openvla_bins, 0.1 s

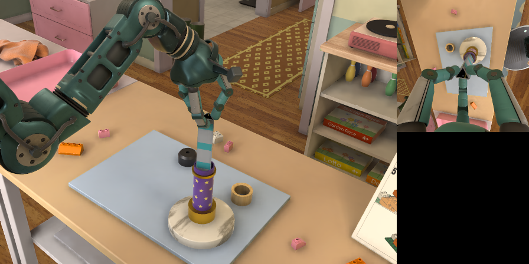R 16 -31 859, 18 77 61, -93 33 -14, 15, tips 0 -16 152, 14 8 152, -13 8 152. Camera 1519, 3 -83 -56

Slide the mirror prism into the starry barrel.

128 134 132 128 128 128 0 128 128 128 128 128 128 128 128 128
